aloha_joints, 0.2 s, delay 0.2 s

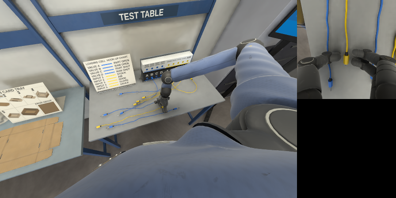R joints 76 52 -113 123 -65 -26 157, 501 -274 8, 0 0 -100, 100 1 0, 26, tips 0 -25 158, 15 24 160, -15 24 160. Torso joints 888. Base. Head -17 57. Camera 123 -28 840, 51 -16 -84, -29 -96 0
[1.322, 0.911, -1.973, 2.155, -1.137, -0.452, 2.741, 0.17, 0.000, -0.025, 0.158, 0.015, 0.024, 0.160, -0.015, 0.024, 0.160, 0.888, 0.000, 0.000, 0.000, -0.299, 1.001]

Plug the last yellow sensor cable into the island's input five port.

[1.322, 0.909, -1.973, 2.153, -1.139, -0.453, 2.743, 0.11, 0.000, -0.021, 0.158, 0.015, 0.019, 0.160, -0.015, 0.019, 0.160, 0.889, 0.000, 0.000, 0.001, -0.297, 1.000]
